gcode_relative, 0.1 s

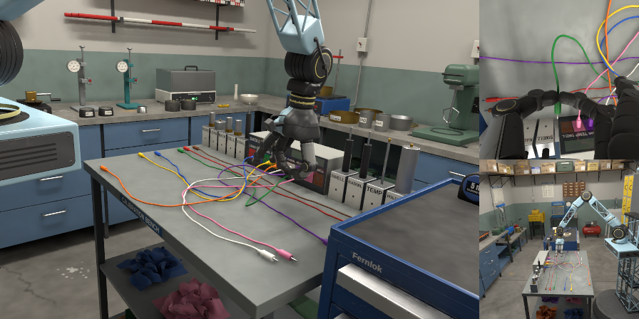R 656 -224 938, 1 8 -100, 29 96 8, 0, tips 0 -14 158, 30 106 171, 0 8 160, -30 108 170. Base. Camera -106 -686 1242, 74 61 -29, 65 -76 6

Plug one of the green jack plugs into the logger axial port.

G91 G1 X7.6 Y25.8 Z-1.7 A0.0 B0.4 C1.6 S0.0
